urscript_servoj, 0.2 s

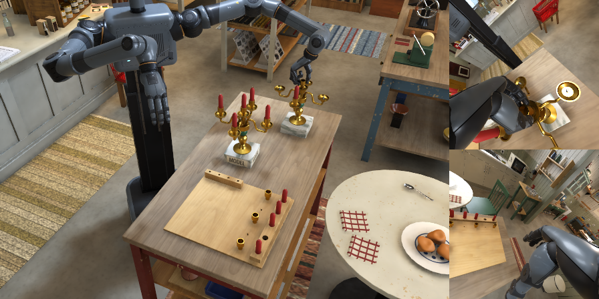R joints 79 45 -47 90 -123 91 -127, 607 -25 423, 0 0 -100, 100 0 0, 96, tips 17 -13 122, 29 106 123, 6 107 125, -18 107 121. L joints 56 107 -91 57 -52 92 7, 339 676 271, 18 21 -96, 60 75 28, 21, tips 17 -28 124, 25 -65 124, 6 -65 124, -13 -41 57. Torso joints 796. Base. Camera 1791 -179 1205, -74 24 -63, 31 95 0
servoj([1.3756, 0.7781, -0.8228, 1.5654, -2.1500, 1.5953, -2.2192]) # right
rq_move(0) # right
set_thumb([0.017, -0.013, 0.122]) # right
set_index([0.029, 0.106, 0.123]) # right
set_middle([0.006, 0.107, 0.125]) # right
set_ring([-0.018, 0.107, 0.121]) # right
servoj([0.9732, 1.8590, -1.5929, 1.0001, -0.9063, 1.6090, 0.1250]) # left
rq_move(200) # left
set_thumb([0.017, -0.028, 0.124]) # left
set_index([0.025, -0.065, 0.124]) # left
set_middle([0.006, -0.065, 0.124]) # left
set_ring([-0.013, -0.041, 0.057]) # left
set_torso([0.796])
set_base([0.000, 0.000, 0.0000])

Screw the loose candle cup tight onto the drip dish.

servoj([1.3748, 0.7808, -0.8214, 1.5694, -2.1488, 1.5961, -2.2181]) # right
servoj([0.9828, 1.8910, -1.5449, 1.0904, -1.1059, 1.6082, -0.2391]) # left
rq_move(241) # left
set_thumb([0.018, -0.036, 0.122]) # left
set_index([0.025, -0.063, 0.123]) # left
set_middle([0.006, -0.062, 0.123]) # left
set_ring([-0.013, -0.042, 0.057]) # left
set_base([0.000, 0.000, 0.0001])
